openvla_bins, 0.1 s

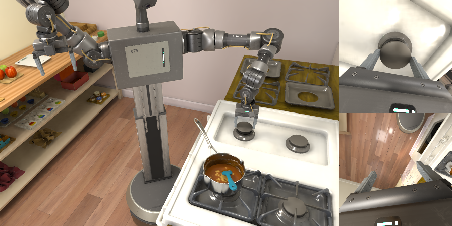R -430 -169 1067, 6 80 59, 97 -18 15, 110. L 392 64 1435, 5 80 60, -97 -9 21, 82. Base. Camera 1988, -5 -80 -60

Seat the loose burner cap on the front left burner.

128 128 128 128 128 128 255 129 130 130 128 128 128 167 128 128 128
